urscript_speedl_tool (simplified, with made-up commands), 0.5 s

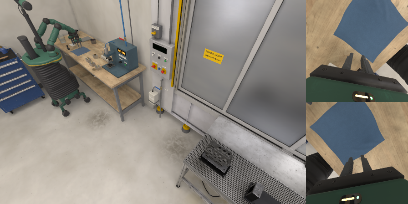R -1258 1233 2497, 0 100 -1, 90 1 44, 29. L -1420 1233 2650, -1 100 -1, -30 -1 -96, 29. Base. Camera 1442, -1 72 69, 100 1 0

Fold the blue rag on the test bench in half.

right: speedl(in_tool([0.012, 0.027, 0.113, 0.01, -0.01, -0.70]), a=5)
right: rq_move(188)
left: speedl(in_tool([0.031, -0.004, 0.111, 0.01, 0.02, 0.73]), a=5)
left: rq_move(187)
set_base([0.000, 0.000, 0.000])
